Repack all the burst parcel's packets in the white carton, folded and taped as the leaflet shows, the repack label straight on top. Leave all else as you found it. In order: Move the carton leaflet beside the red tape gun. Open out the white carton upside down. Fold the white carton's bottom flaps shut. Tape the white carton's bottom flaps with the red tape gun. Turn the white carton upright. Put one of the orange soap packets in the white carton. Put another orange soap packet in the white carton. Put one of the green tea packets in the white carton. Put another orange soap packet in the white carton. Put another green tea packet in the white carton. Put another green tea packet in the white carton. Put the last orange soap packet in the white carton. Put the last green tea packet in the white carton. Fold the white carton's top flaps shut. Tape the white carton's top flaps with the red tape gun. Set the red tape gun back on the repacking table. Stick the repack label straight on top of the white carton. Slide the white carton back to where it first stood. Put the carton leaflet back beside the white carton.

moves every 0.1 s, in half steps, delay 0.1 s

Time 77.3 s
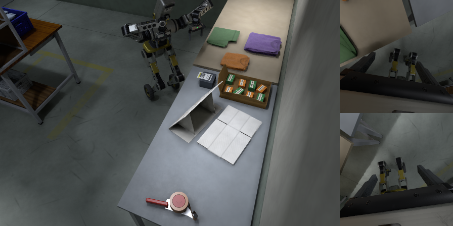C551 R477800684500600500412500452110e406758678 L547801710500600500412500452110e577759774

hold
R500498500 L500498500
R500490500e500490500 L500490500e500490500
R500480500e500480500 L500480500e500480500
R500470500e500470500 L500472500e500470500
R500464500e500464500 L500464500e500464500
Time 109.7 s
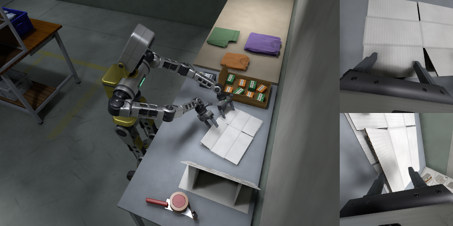C551 R566838489558567453552426457064e486771470 L599848527541577451425497434100e515783584

R514520488
hold
hold
R502502499500500500460
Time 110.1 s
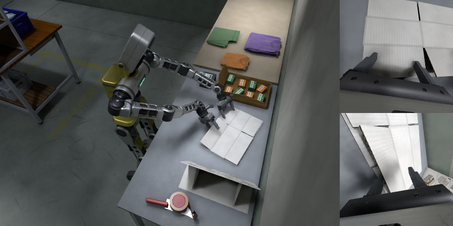C551 R567841488558567453552426458064e486773472 L599848527541577451425497434100e515783584

R502502499500500500460
R504500498498500501460
R503500496498500501476
hold
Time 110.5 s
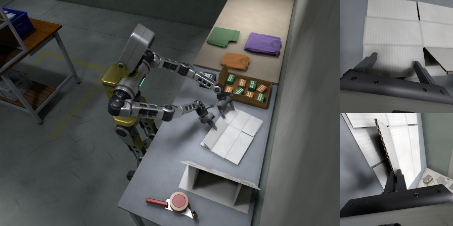C551 R568840487559566452551424459005e486773473 L599848527541577451425497434100e515783584

hold
hold
hold
R502502499500500500500
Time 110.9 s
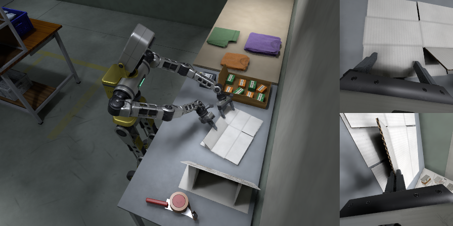C551 R568840487560564452551423461003e486772473 L599848527541577451425497434100e515783584

hold
hold
hold
R500502500504502503540
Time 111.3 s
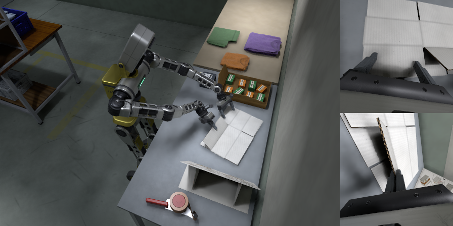C551 R568839487560563451551422462003e486773473 L599848527541577451425497434100e515783584

R500502500504502503540
R502502499503500501540
R503500501500500500513
R503500501500500500500
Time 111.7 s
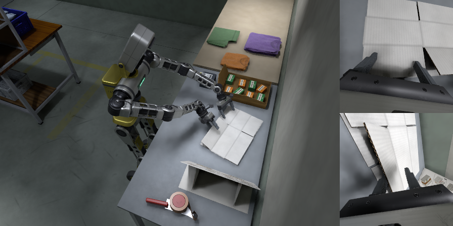C551 R568840487560564452551423461056e486772472 L599848527540577451425497434100e515783584

hold
R505504497504500503494
R513508491506496504500
R520510486505494502500
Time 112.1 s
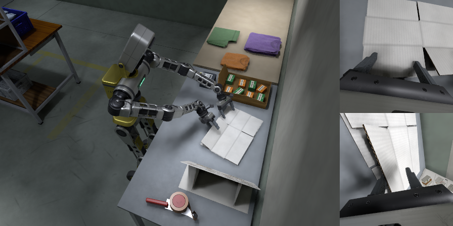C551 R568840487559566453552425460050e486772473 L599848527540577451425497434100e515783584

hold
R506502495500498500500
hold
R504502498498500501460
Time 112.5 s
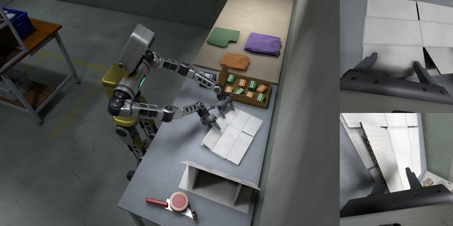C551 R570841486560567456554426460050e486773471 L599848527541577451425497434100e515783584

R502502499498500501460
R502500499500500500462
hold
hold
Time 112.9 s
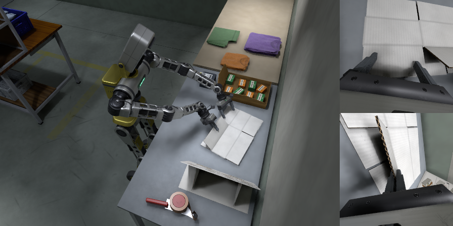C551 R571841486560566456554425461003e486773471 L599848527541577451425497434100e515783584

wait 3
L479478517
L466436530
L464398545
L459392556
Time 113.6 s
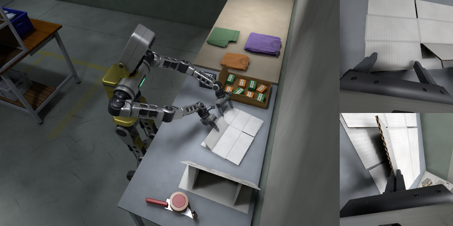C551 R571841485561566455553425461003e486773471 L595842530539578452425497434100e514781593

R490478507509500513500 L460392567
R480438514521500528500 L460392571
R477408516527500536500 L457392571e466440580
R474402520528500538500 L455392567502500504500e465438569
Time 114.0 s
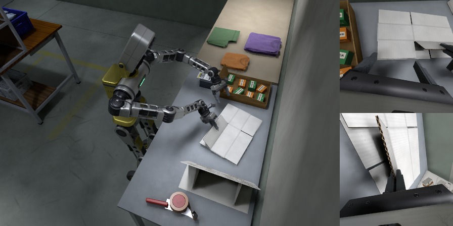C551 R569835487554574460559432456003e488768466 L587819544539578452425498434100e508771614

R472404525528500538500 L456394555503498510500e473444549
R467406528529500535500 L456396537506496517503
R460406531528500533500 L457396517510494524500
R454408534526500534500 L457398503513492531500
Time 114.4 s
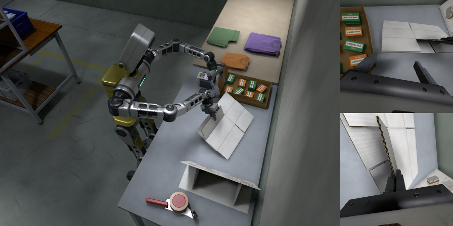C551 R563814491532591476574460446003e490755459 L577797555535582455426495433103e502759625

R453410537523500533500e503452505 L458400496512492534500
R453410537521500530500 L458400496512492534504
R456406533520500526500 L457398495514492533500
R461402529517500521500 L456398493515490535500e542446450
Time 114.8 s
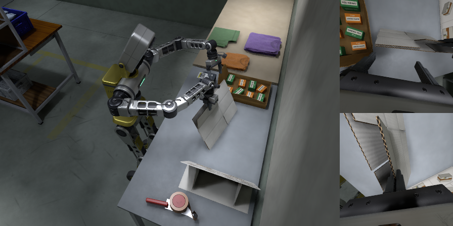C551 R553795499509599492580488441003e491746459 L569775555517592464433484428107e509752619

R463402525515504517500 L457400490514490533500
R461406521513512513500 L457404486513492531503e524418454
R460428513513522509500e494468474 L462420472512494528500e514414455
R459454503516534505500e491478446 L467434456511494521500e512426452
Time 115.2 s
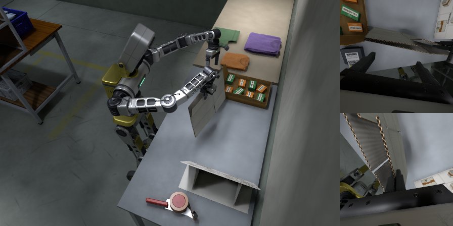C551 R543772505495600505577507436003e490735459 L559752552494597475444476421110e517734606

R461476493516540505500e489496434 L477460440507496514500e510444453
R464488491515542504500 L484484432e507460461
R465496493513544503500 L490498431e506470463
R465500493513544503500 L492502430e506478463
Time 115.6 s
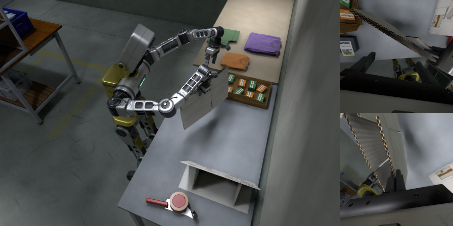C551 R536767504495599516558516420003e488735448 L554745541486597479448475419110e518726599

R466500490514542502500 L495502449
R468500489515542504500
R469500491513542505500
R467500492513542503500
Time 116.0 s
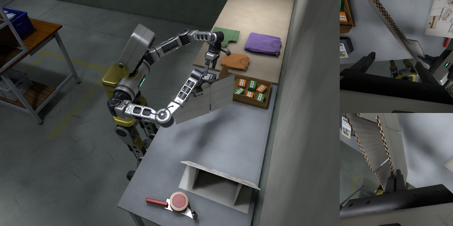C551 R528767502500596527529526408003e484739436 L553745531486597479448475419110e519723593

R468500489513544503500 L500500500
R468500489513544503500
R468500489513542503500
R468498489513542503500
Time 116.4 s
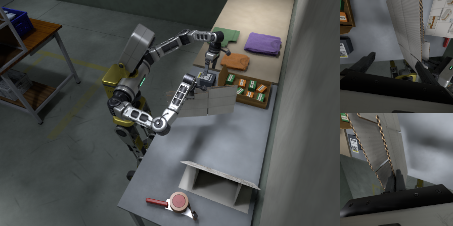C551 R521767500508594534497534406003e479743426 L553745531486597478448474419110e519723593

R472498489512538501500 L490506476
R478500491509530500500 L476514443
R480500492508526503500 L468520422
R483500493508526503500 L467520420
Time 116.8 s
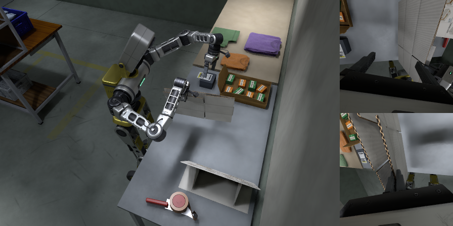C551 R515767498518591538471542414003e473745418 L551746525486597478447474419110e520723591

R483500493509526500500 L465520421
R480500492509524500500 L466518423e507494452
R486498494504516500500 L477514444
L490504476
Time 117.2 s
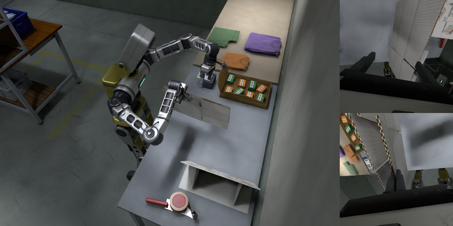C551 R511767496524588540454547425003e469746413 L543751506486597479447475419110e523723579

R501500502500502500500
R501500502
L500500500
L488504484509500496500
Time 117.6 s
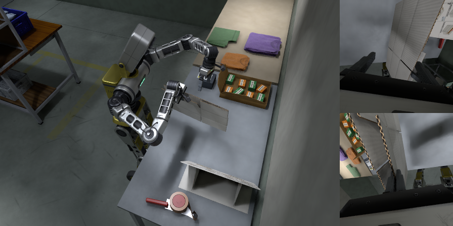C551 R510767496525588540452547426003e469746413 L542751505486597478448474419110e523723579

L470510466521500488500
L464518460526500485500
L472528467522500487500
L487538487513498491500
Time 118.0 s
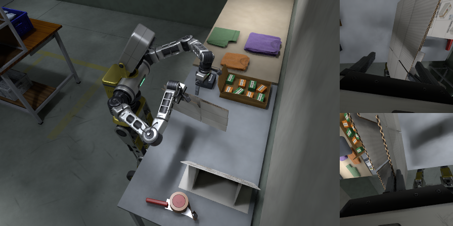C551 R510767496525588540452547426003e469746413 L537753499493599490446488417110e522720571

L500546504
L510548515500500500500
L511548517500502500463e506518521
L505536511
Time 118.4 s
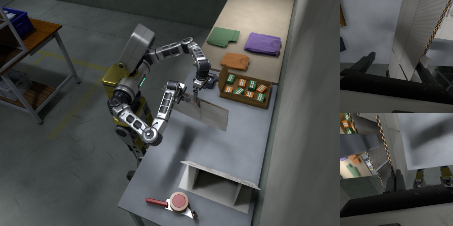C551 R510767496525588540452547426003e469746413 L537763499497600496447496416110e523723570

L502520504500500500460
L498510496500500500463
L498508496500500500460
L497508495500500500463
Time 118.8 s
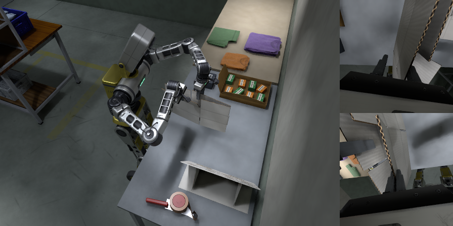C551 R510767496524588540452547426003e469746413 L537768500497600497446496416037e524725571

L498510496
L498508496
hold
hold
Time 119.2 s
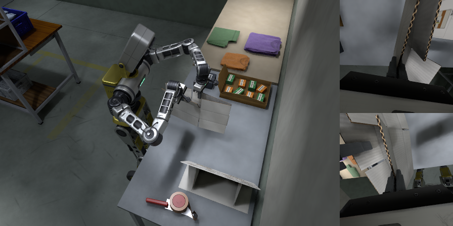C551 R510768496524589539452546425003e469746413 L537769499497600496446496416003e524725571

hold
R495494453492500502500 L501498529496500502500
R493494410482500509500 L498494559493500504500
R511494401473504513500 L483492573
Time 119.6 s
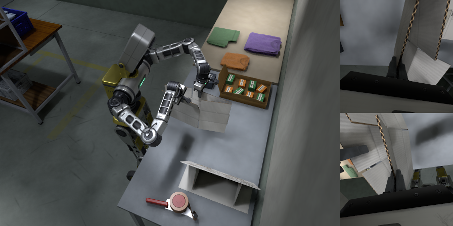C551 R509767490521591536452542423003e468745412 L537769503497600495447494416003e524726573

R532496415469504518500 L465492573502502499500
R552498434469504518500 L451496567506504499500
R565500447469506518500e534450541 L440498559506504499500e485492555
R579500461469506518500e540428558 L427496545504504498500e483488546
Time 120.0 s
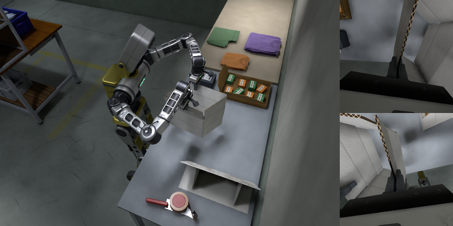C551 R516766473508599514449516416003e468740412 L530769518499600498448498415003e522726588

R588500474470504517500e545426578 L418496536502504499500e486490536
R589500491474504515500e553444599 L416496519e490490521
R581502502477504512500e550460605 L425498506
R549502505485504505500e531480572 L454498498498504501500
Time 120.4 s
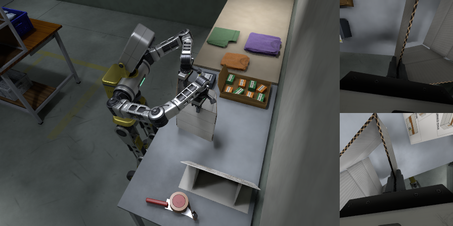C551 R536766469493599491447489416003e481724435 L512769525500600501447501415003e519723596

R512500501e505492520 L487496497
R470502497502502495500e483496466 L529496495498502501500
R437502500507502492500e463496431 L561496492
R424500509514502488500e454500420 L572498484
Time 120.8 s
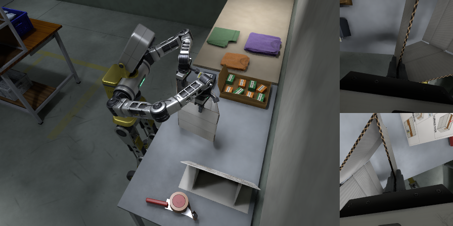C551 R531766468494599491447489416003e478723430 L517768525501600501447501415003e519724596

R426500517518502487500e453506427 L567498478
R453500512513502491500e469506455 L540500482
hold
L503500501
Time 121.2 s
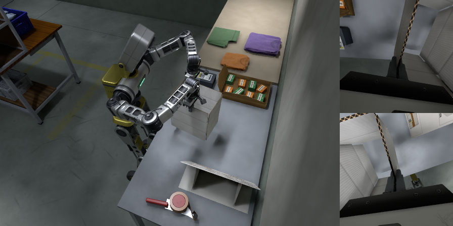C551 R521766470500600501446501416003e471724420 L526768522500600500446500416003e520725593

hold
hold
hold
hold
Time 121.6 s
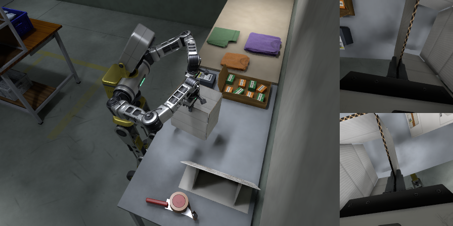C551 R521766471500600501446500416003e471724420 L526768522500600500446500416003e520725593

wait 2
R520508517499510498500 L534506514500510500500
R537518533499518498500 L568516529500518500500
R537540535498516501500 L566538530498516501500
R525558523498512501500 L546558520498512501500
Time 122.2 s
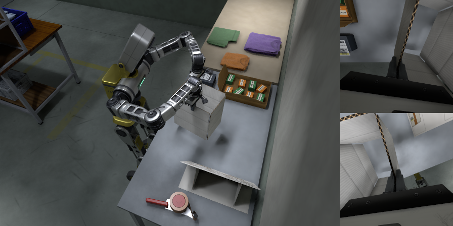C551 R526769475500600501439500420003e474725424 L535771526500600500439500421003e520727594

R510574511499508498500 L522572509
R502580504 L507578501
R500572500e501526493 L500572500
R499556498 L498558501
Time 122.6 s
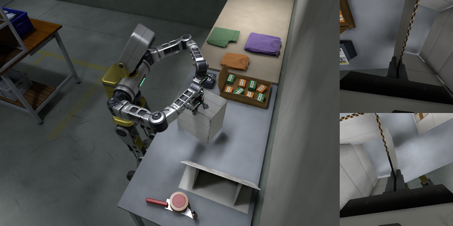C551 R528785477500600500436500423003e478732426 L540786527500600500436500423003e521735597

R499534498 L498534501
R500516500500500500537 L500514500502500499537
Le500490496
hold
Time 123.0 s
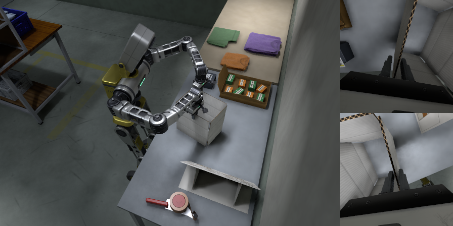C551 R528791477500600500436500423040e478735425 L540793527500600500436501423040e521738597

R500498500
hold
hold
R500446500 L500450500
R498396505500500500503 L501402497498504501507
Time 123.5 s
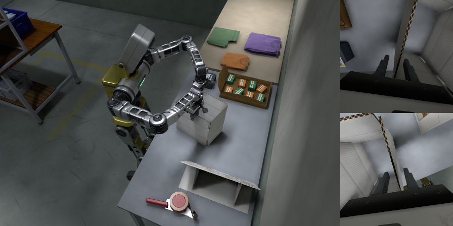C551 R528790477500600500436500423040e478733425 L539792527500600501436501423040e521736597

R487394531502500495500 L507396483496518500500
R472424565501500488504e499452521 L518424469494534501514
R460454596503502483500e504454530 L531462449491554500500
R451476618505502478505 L537492435488568499512
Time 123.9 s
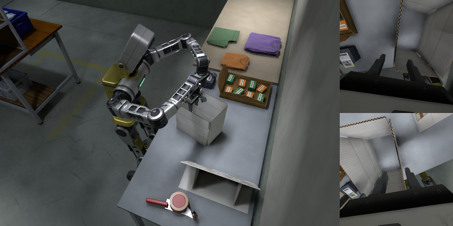C551 R525771484505600501436504423047e477725428 L542774524500600497427498432060e521730594

R448496629505502475500 L540506429486574498500
R448510629505502475504 L540508429486576498513
R449528626506502477500 L541508430485576496500
R454536614505502479500 L541506430485574496512e506506430
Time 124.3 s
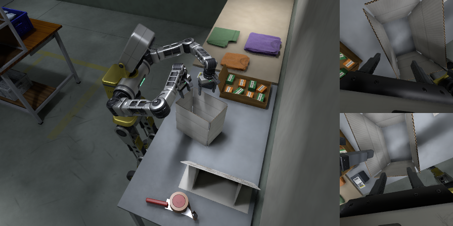C551 R514769511522597504437517425056e481719440 L550773509496599489402494479085e525733581

R470526571505500487500 L540506431485574496500
R489510523 L538506432486574498513
R500502500 L532508439487564497500
L528506448489554496500
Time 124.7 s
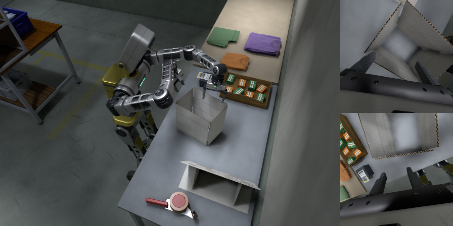C551 R508774527533594506439526425056e484718451 L558774495489598482406496535110e525735564

L526504458492546497500
L515502472495530498500
hold
hold
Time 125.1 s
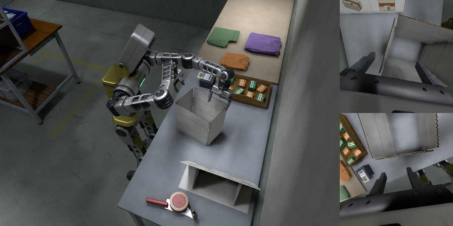C551 R508775526532594507439526425056e484718451 L563775485483597480423499564110e521735546

hold
hold
hold
R507536501500502500500 L501528497
